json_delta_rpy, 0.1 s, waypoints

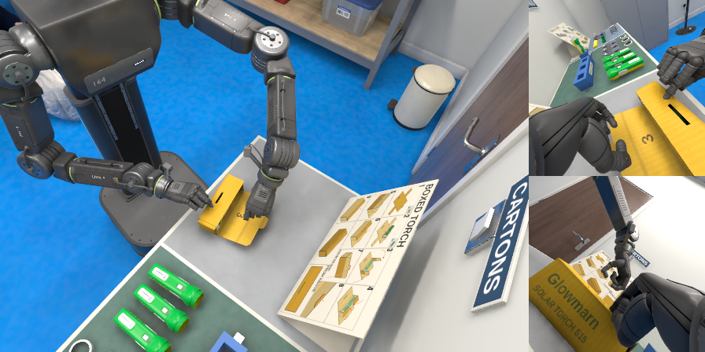R 487 -17 66, 69 31 -65, 55 35 76, 0, tips 18 37 67, 14 43 105, 5 37 63, -8 33 56, -18 33 50. L 579 56 94, -22 5 -97, -46 88 15, 12, tips 14 -22 90, 15 -56 91, 5 -37 62, -8 -34 56, -18 -33 50. Base. Camera 865 -252 917, -34 41 -84, 69 72 8

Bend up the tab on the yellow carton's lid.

{"right": {"position": {"x": 0.6, "y": -1.6, "z": -7.1}, "rotation": {"roll": -3.8, "pitch": 0.5, "yaw": 6.2}, "thumb": {"thumb_x": 0.0, "thumb_y": 0.1, "thumb_z": -0.1}, "index": {"index_x": 1.3, "index_y": -9.3, "index_z": -3.6}, "middle": {"middle_x": 0.4, "middle_y": 0.2, "middle_z": 0.4}, "ring": {"ring_x": 0.0, "ring_y": 0.0, "ring_z": -0.1}, "little": {"little_x": -0.9, "little_y": -0.1, "little_z": 0.8}}, "left": {"position": {"x": 8.5, "y": 4.1, "z": -8.1}, "rotation": {"roll": 2.6, "pitch": 0.4, "yaw": 6.5}, "grip": 0.16, "thumb": {"thumb_x": 0.0, "thumb_y": 0.5, "thumb_z": -0.1}, "index": {"index_x": -1.0, "index_y": -0.6, "index_z": 0.2}, "middle": {"middle_x": 0.0, "middle_y": 0.1, "middle_z": -1.1}, "ring": {"ring_x": -0.5, "ring_y": -0.1, "ring_z": -0.6}, "little": {"little_x": 0.2, "little_y": 0.0, "little_z": 0.0}}, "base": {"forward": 0.0, "left": -0.1, "turn_left": 0.0}}
